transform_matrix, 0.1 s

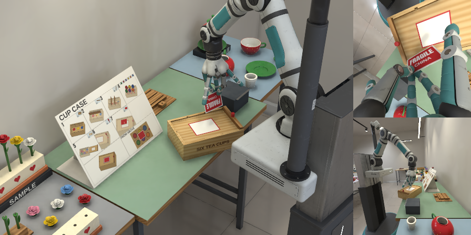R 527 -135 170, -17 1 -98, 98 -9 -18, 0, tips 0 -5 145, 100 -33 140, 6 6 147, -6 6 147, -100 -32 140. Base. Camera -714 1315 1435, 58 -57 -59, -70 -71 -1
matrix: 0.088 0.981 -0.175 0.527 0.996 -0.087 0.011 -0.135 -0.004 -0.175 -0.985 0.170; gripper: 0.000; thumb: 0.000 -0.005 0.145; index: 0.100 -0.033 0.140; middle: 0.006 0.006 0.147; ring: -0.006 0.006 0.147; little: -0.100 -0.032 0.140
base: 0.000 0.000 0.000

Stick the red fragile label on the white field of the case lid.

matrix: -0.257 0.952 -0.168 0.527 0.966 0.253 -0.050 -0.117 -0.005 -0.176 -0.984 0.170; gripper: 0.006; thumb: 0.000 0.011 0.134; index: 0.101 -0.033 0.140; middle: -0.006 -0.008 0.135; ring: 0.008 -0.009 0.133; little: -0.101 -0.032 0.140
